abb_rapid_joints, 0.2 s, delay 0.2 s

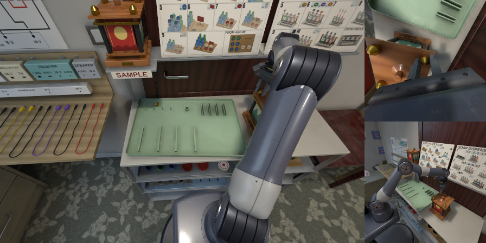R joints 27 46 53 0 81 -148, 571 -256 196, 1 0 -100, 85 52 1, 26. Torso joints 492. Base. Camera 17 148 691, 62 -3 -78, -6 -100 0
MoveAbsJ [26.7,46.2,52.6,0.4,80.9,-148.3], vmax, fine, tool0;
g_MoveTo 25.7;
Set_torso [491.8];
Set_base [0.0,0.0,0.0];

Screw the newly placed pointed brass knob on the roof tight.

MoveAbsJ [26.7,46.2,52.6,0.3,81.0,-146.3], vmax, fine, tool0;
g_MoveTo 17.7;
Set_base [-0.1,-0.1,0.0];
